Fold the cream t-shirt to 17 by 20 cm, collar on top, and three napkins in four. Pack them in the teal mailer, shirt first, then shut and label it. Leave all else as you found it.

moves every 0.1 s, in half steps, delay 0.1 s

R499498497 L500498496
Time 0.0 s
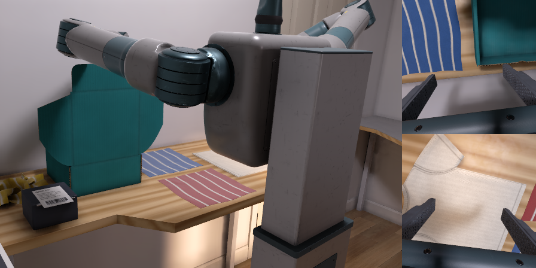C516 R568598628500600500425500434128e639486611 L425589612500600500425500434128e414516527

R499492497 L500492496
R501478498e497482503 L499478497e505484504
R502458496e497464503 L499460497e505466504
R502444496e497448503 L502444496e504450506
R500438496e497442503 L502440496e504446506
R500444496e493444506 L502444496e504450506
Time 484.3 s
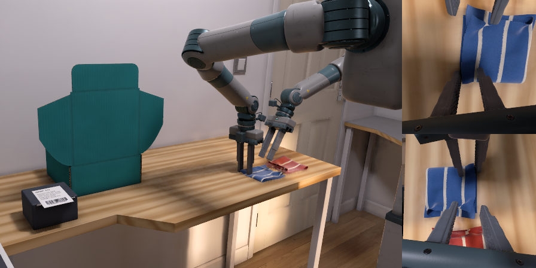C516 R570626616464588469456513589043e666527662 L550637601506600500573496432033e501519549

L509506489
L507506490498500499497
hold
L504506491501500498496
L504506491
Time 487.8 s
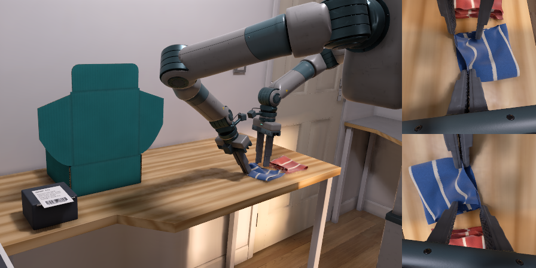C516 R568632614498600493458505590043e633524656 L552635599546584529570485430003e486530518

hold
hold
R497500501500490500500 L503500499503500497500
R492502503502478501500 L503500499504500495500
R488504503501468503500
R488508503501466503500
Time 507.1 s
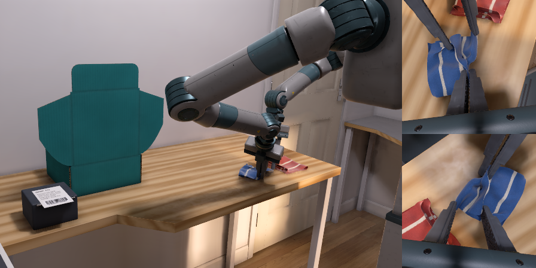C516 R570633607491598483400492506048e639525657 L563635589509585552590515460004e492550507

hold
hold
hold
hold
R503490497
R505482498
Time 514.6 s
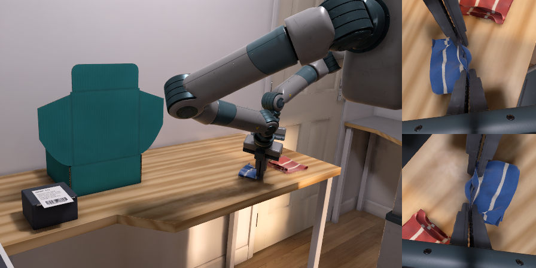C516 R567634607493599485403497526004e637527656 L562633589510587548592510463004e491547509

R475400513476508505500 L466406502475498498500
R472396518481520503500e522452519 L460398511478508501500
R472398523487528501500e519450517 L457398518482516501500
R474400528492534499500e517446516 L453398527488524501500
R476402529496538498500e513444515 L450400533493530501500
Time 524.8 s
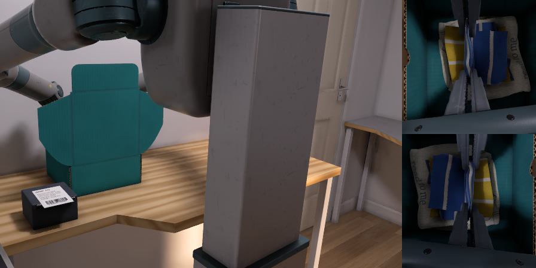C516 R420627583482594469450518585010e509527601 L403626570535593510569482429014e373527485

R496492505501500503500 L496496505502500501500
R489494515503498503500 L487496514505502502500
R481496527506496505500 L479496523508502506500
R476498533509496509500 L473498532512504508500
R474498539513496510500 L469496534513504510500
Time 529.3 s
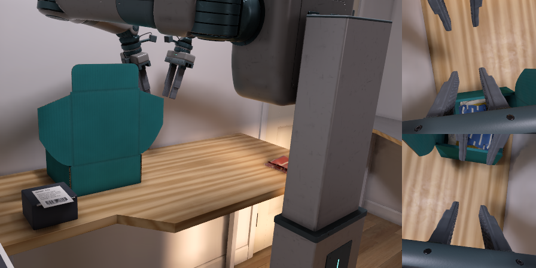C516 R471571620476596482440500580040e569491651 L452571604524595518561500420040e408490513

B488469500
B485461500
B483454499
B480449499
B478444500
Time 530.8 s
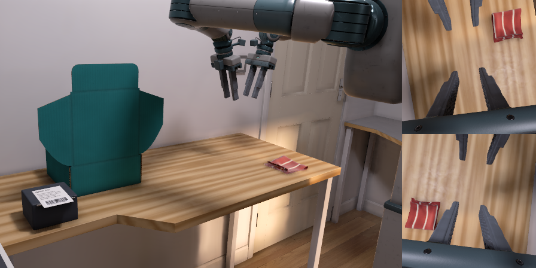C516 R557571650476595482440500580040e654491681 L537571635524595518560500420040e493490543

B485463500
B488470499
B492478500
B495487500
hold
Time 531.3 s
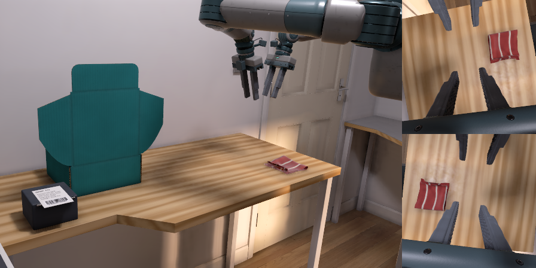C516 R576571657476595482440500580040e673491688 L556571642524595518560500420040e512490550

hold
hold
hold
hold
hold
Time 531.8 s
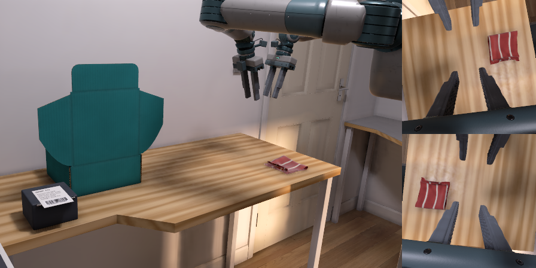C516 R576571657476596482440500580040e675491688 L556571642524595518560500420040e513490551

hold
L501498498
hold
hold
hold
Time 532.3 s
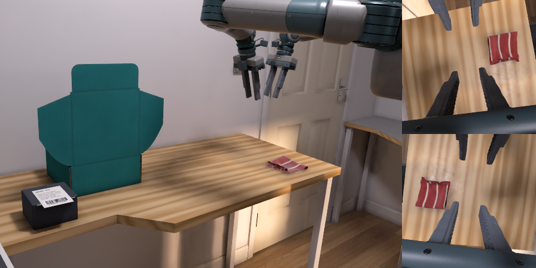C516 R577571657476595482440500580040e675491688 L557571642524595518560500420040e513490551

hold
R516518489497502501503 L513520490497498501503
R526542481497506503500 L525546483497496503500
R541570472494508504500 L541578472493496506500
R550584466490510507500 L550594467490494507500
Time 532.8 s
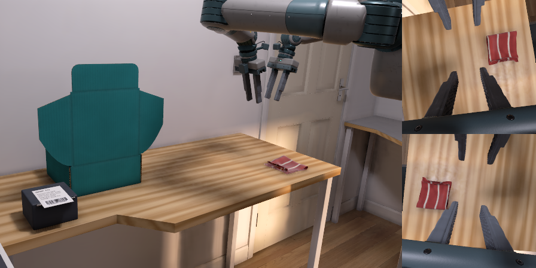C516 R579575656475595481441501581043e676492689 L559576641523596517561500421043e513491551

R556596464489512506500 L553606465490494507500
R557602462488514508500 L553612465490492507500
R551606464486514507500e548572501 L550616466490492507500e524554539
R549608465487512505500 L548616467488492508500
R545610468487510505500 L542618469487492510500
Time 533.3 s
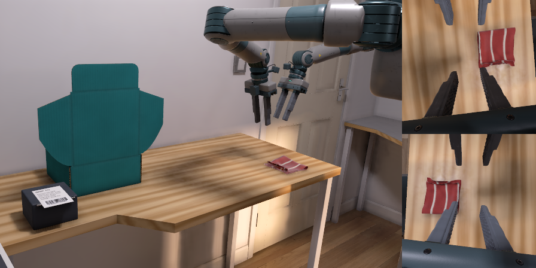C516 R589595649469592476448505585043e686505690 L569598634518598511565497424043e516501557

R544610471489510506500 L542620470486492511500
R541614472489510504500 L538622473488492512500
R537612475489508504500 L536618474488492512500
R529596480489508504500e518564484 L529600480489492510500
R520574485 L520580485491494509500
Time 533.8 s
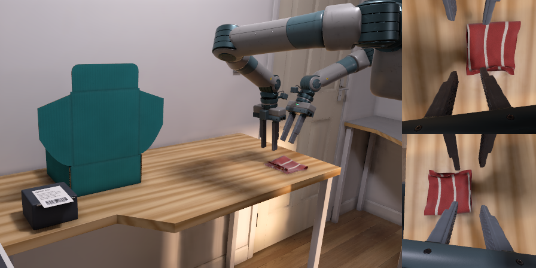C516 R597618644465589471454511588043e694521688 L577622629510599503570495428043e524514566

R511544490 L511564490
L505556494
L502546496
L501536498
L501524498500500500500
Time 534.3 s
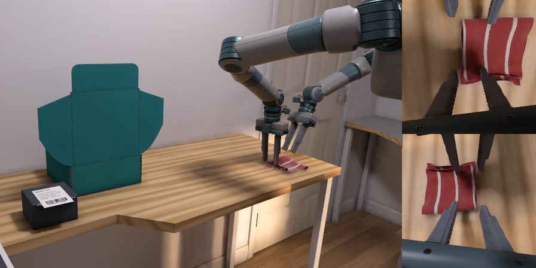C516 R599626642463588469455512589043e696527687 L579635628507600500571495430043e529523570

L502514496
L499506497
hold
hold
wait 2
R498498499
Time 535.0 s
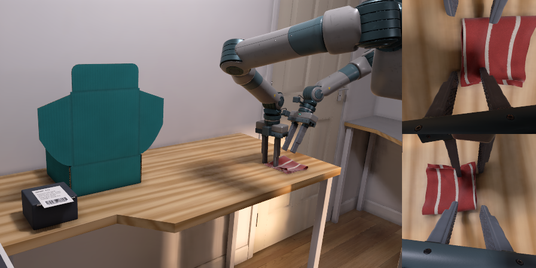C516 R599626642463588469455512589043e696527686 L579637628507600499571495430043e530525571

hold
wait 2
R499498497 L502506496500500500496
L502506496500500500492
L503506493
L502506495501500498494
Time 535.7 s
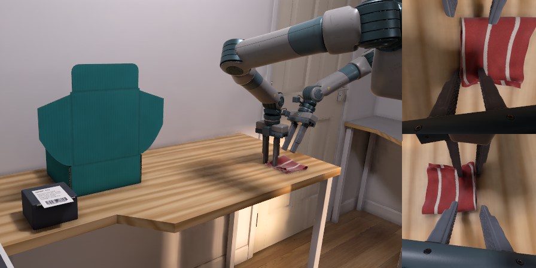C516 R599626642463588469455512589043e695527686 L579637628506600499571495430035e530525571

L503506493e501500503
L502506495502500501497e503502503
L503506493e503502503
L502506495502500501496
L503506493
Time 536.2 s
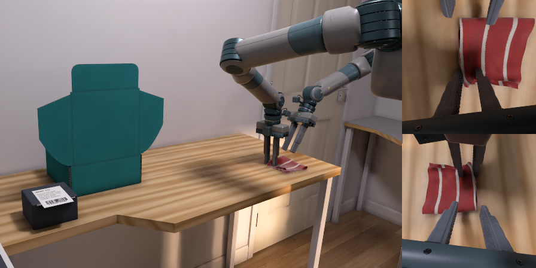C516 R599626642463588469455512589043e695527687 L579637627507600499571495430026e530525571

L502506495500500500496
L503506493
L503506493500500500495
hold
L503508493502498501496
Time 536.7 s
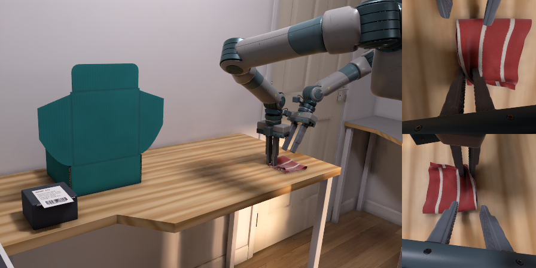C516 R599626642463588469455512589043e695527687 L580637627507600499571494430015e530524571

hold
L504508491500500500496
hold
L504508491500500500495
L505508489500500500495
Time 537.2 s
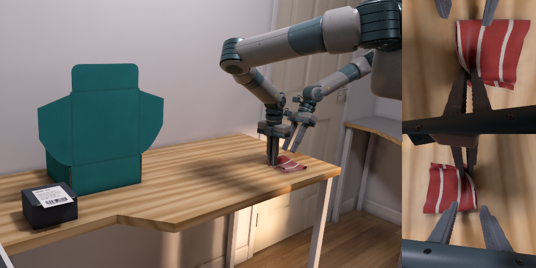C516 R599626642463588469455512589043e695527687 L580637627506600500571495430010e530524571

L505508489
hold
hold
L501508492498500499490
hold
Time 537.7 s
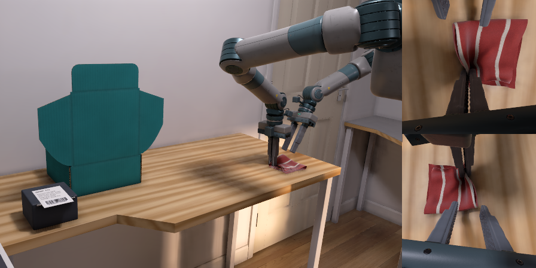C516 R599626642463588469455512589043e695527687 L581637626506600500571496430005e530524571

hold
hold
R497502497507500490497 L502502495508500488500
R495506496513500480500 L502496496517498477500
R492510494519498473500 L501492498524498467500
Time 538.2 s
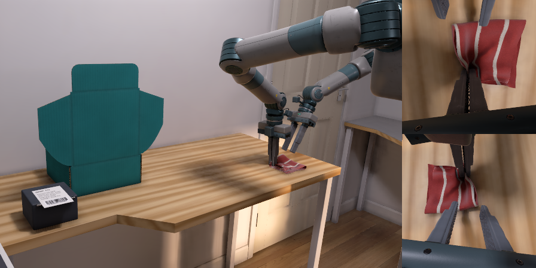C516 R599626643464588470455512589042e695527687 L581637626508600500571495430003e529525570

R490512493522498470500 L501490498528498462500
R492512494523498469500 L500490500529498460500
R494514493524498467500 L503492499529498460500
R494518493524498467500 L501492498528498462500
R492518492523498469500e389490468 L498494499527496464500
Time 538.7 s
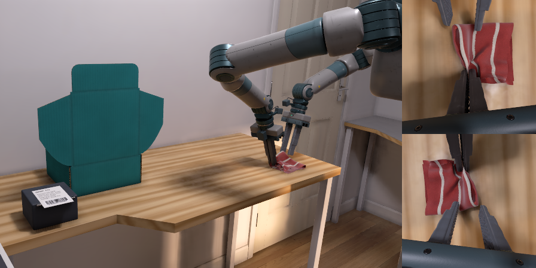C516 R598629642484597482456509590040e678525685 L582635626532593517570489429003e520530553

R496514494517500477500e417494474 L498496499520496474500
R497506497
hold
R502498501503500499500
hold
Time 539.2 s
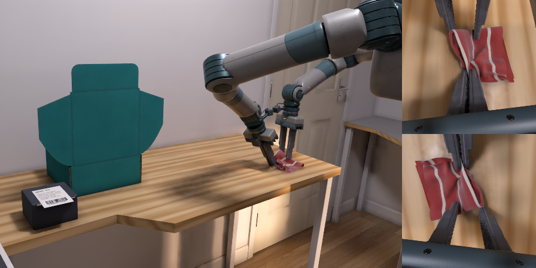C516 R596631641498600493457506590040e664524681 L581635626546584529569486429003e517535541

hold
hold
R498496504498492505508
R496492509495482511512
R491490511493476516500
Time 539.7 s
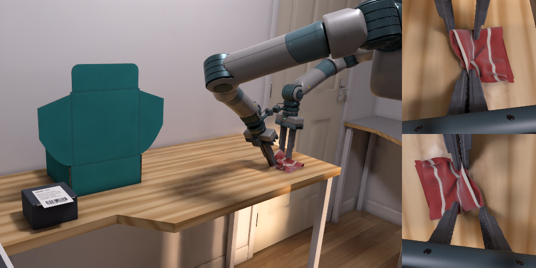C516 R596631641498600493456505590040e664524681 L581635626546584529569486429003e517535541

R487490505492472518500
R483494494493472516500
R482500487493474515500
R486508487
R492514492498492505490
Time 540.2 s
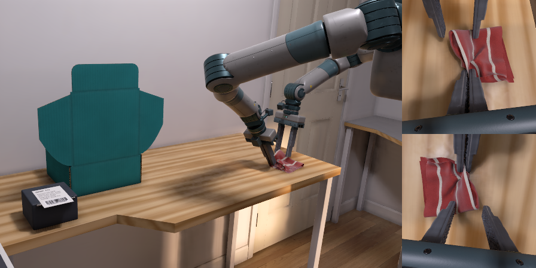C516 R593630642489599487440504580052e669523682 L581635626546584529569486429003e517535541

R498512495
R502508496499498502482
hold
R504500495500500500490
R504500495500500500490
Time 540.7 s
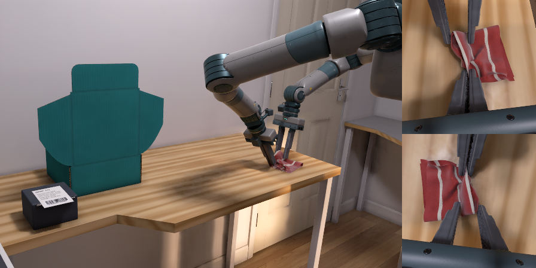C516 R592632641487598485437503578034e669525682 L581635626546584529569486429003e517535541

R504498495500500500492
R504498495
R506498496500500500493
R506498496
R504498495500500500495
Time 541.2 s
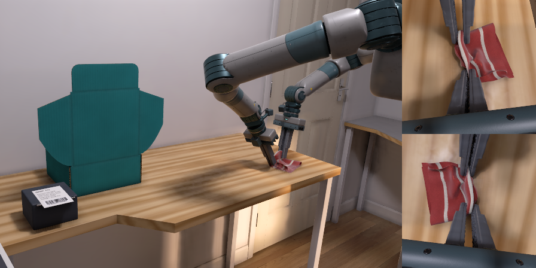C516 R593632640487598485437503578011e669525682 L581635626546584529569486429003e517535541

R504498495500500500495
R504498495
hold
hold
hold
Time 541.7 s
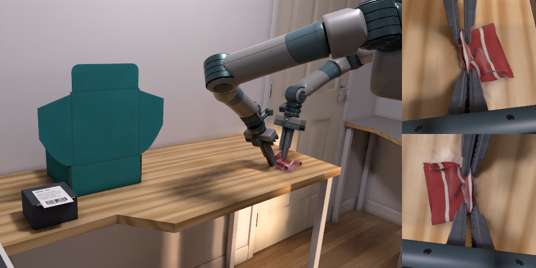C516 R593632639487598485437504578009e669525682 L581635626546584529569486429003e517535541

hold
hold
hold
R503500497
hold
hold
R503498499
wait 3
L503498499
R503492499498498504500 L503488497499498506500
R505486498495494506500 L504476495500494515500e495466522
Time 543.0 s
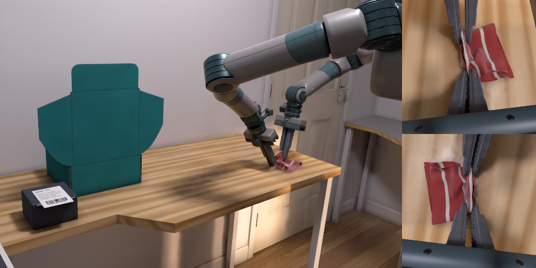C516 R594632639487598485437504578009e670526682 L581635626546584529569486429003e517535541

R506470496492490512500 L504456495498492525500
R509454495489490515500 L502436495496490529500
R507426494487496518500 L500414496491496529500
R505402494487502518500e558454526 L496396494491502525500
R498386499490508513500 L489384500493506516500
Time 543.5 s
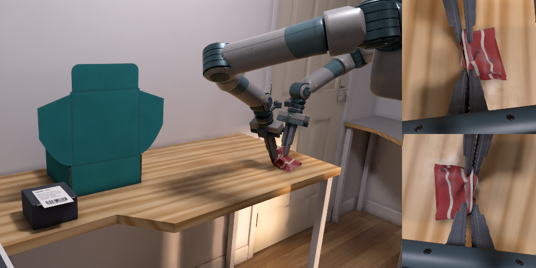C516 R594626639481596479433502574009e677523685 L581626625532590529574495433003e515526544

R489380504495510506500 L482382505494510508500e486406518
R480380511497510501500 L474382515496510505500e485408509
R473384516500510500500 L467384520497510501500e489412506
R468386523500508500500 L462386527497510501500
R464390528500508500500 L457390533500508500500
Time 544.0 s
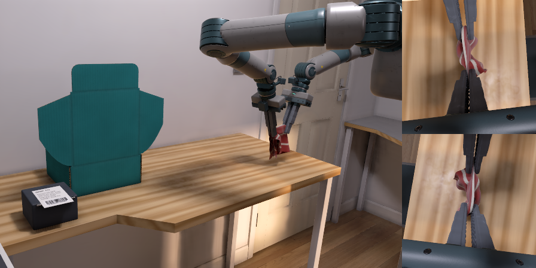C516 R592603640474594477438502578009e682510689 L577603627526594524570499429003e512508548

R459394534500506500500 L454394539500508500500
R452400540500506500500 L449398545500508500500
R445404545500506500500 L443404549
R443410549500506500500 L440410552500506500500
R450426543500506500500e468462492 L448426547e504482511
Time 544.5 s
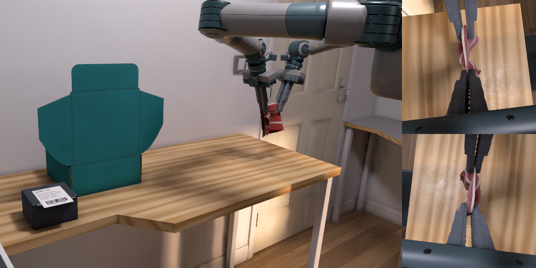C516 R583582648473594478442502581009e680499689 L567582636528594522566498425003e512496548

R459444534e480476495 L460444537502504501500e508476517
R476466520e478484495 L478466521
Re488492497 L490482509
hold
hold
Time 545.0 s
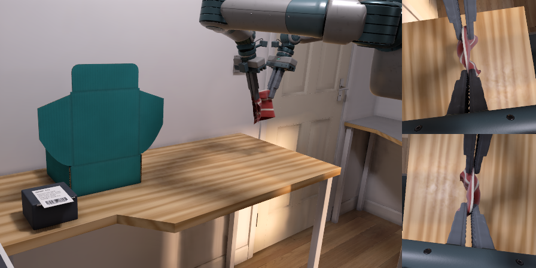C516 R575571655472594479444502583009e676493689 L559571643528594521564498423003e512491549

hold
hold
hold
hold
B502505500
B505513500
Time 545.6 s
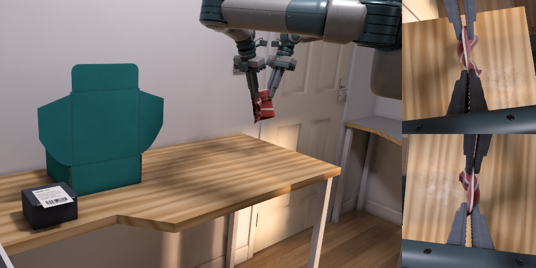C516 R575571655472594479444502583009e675492688 L559571643528594522564498423003e512490549

B509522500
B512530501
B515538501
B518544501
B520550501
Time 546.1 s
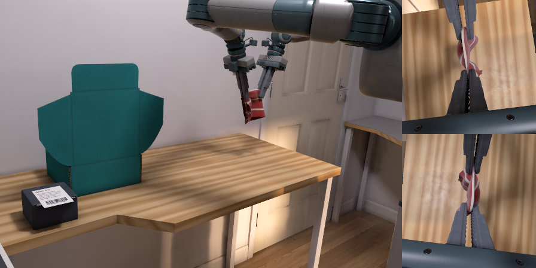C516 R562571650472594479443502582009e662493684 L546571638528594522564498424003e499491544

B522555501
B524560501
B525563501
L497498497 B526564501
B526565501
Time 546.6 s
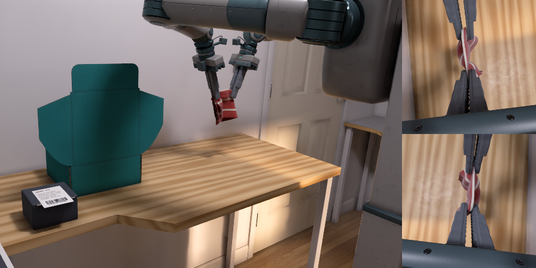C516 R530571639472594479443502582009e631492673 L515571627528594522565499424003e468490533

B526564501
B525563501
B524560501
B522555501
B520550501
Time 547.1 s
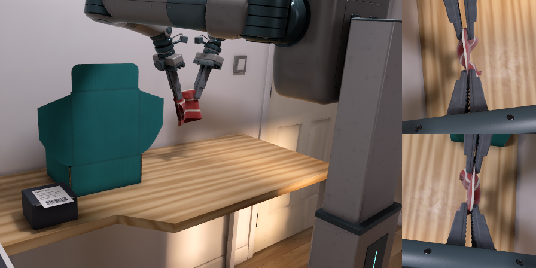C516 R494571626472594479443502582009e595492661 L479571615528593522565498424003e433490521

B518544501
B515538501
B512530501
B509522500
B505513500
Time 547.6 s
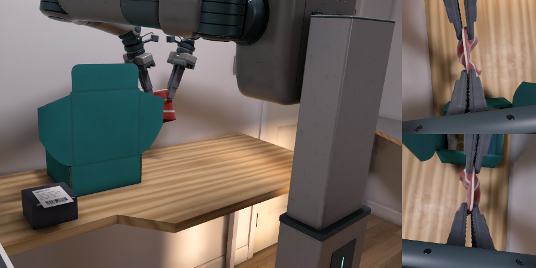C516 R471571618473594479443502582009e572492653 L455571606528593522565498424003e410490512

B502506500
B500508500
B500519500
B500532500
B501544500
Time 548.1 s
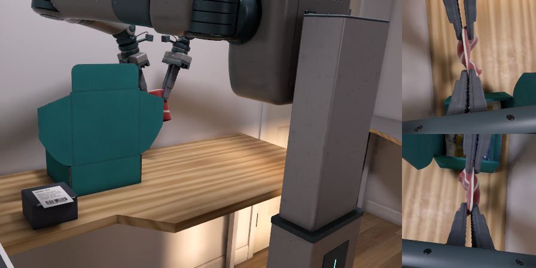C516 R467571616472593478443502582009e566492650 L451571604527594521565499424003e404490509

L486500487501500498500 B501553500
B500560500
L503498499 B500563499
B501563499
B501560500
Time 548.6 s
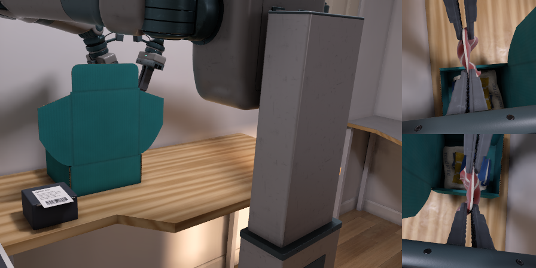C516 R443571595473594479443502582009e543492631 L427571583528593522565498424003e382490490

B500555500
B500547500
B500537500
B500526500
B500513500
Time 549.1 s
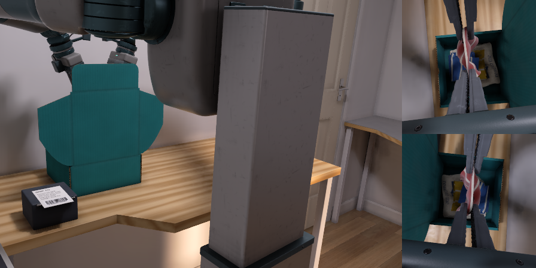C516 R422571577473594479443502582009e523492613 L406571565528593522565498424003e361490472

hold
hold
hold
hold
hold
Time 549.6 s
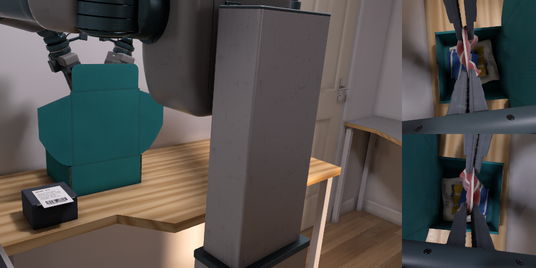C516 R421571576472594478443502582009e521492611 L405571565527594521565498424003e359490470

hold
hold
hold
hold
hold
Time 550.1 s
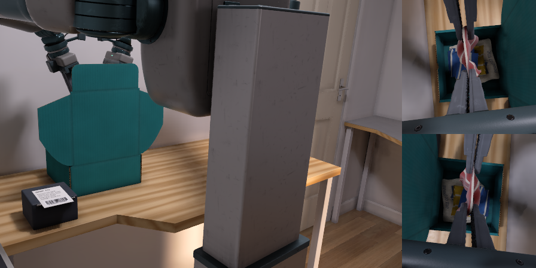C516 R420571576472594479443502582009e520492611 L404571564528594522565498424003e359490470

hold
hold
hold
R503500497 L503500497
R509510495495500496500 L510512493495500496500
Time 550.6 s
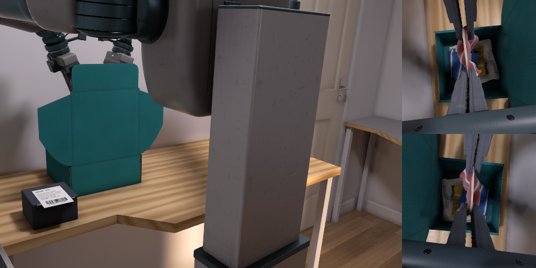C516 R420571576472594479443502582009e520492611 L405571564528594522565498424003e359490470

R517524490491500491500 L516526489490500493500
R524540485483500488500 L524540485483500488500
R529550480479500484500 L529550480479500484500
R532556477477500483500 L532556477477500483500
R531556474478500481500 L531556474477500483500
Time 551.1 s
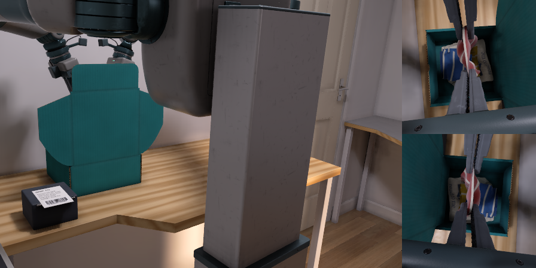C516 R423577574478593472443511582009e520497611 L408577562533593514565489425003e360495473

R533556471478500481500 L531556470477502483500
R532556468479500484500 L531556466479500484500
R531558466481500485500 L530556463481500485500
R532558464482500486500 L530556463482500487500
R529560465482500486500 L529554465482500486500
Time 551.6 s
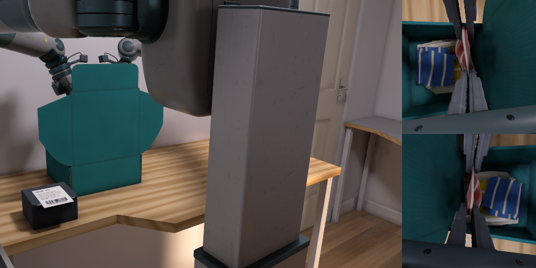C516 R429589569489590457446531578009e519507609 L414589556544590500562470428003e363505477

R526562472482500486500 L524554471482500486500
R515564487487500490500 L512556483485500489500
R501564503 L498556499
R487558520502498501500 L485554519501502503500
R476552535508498506500e472522485 L474550534510504507500e522524529
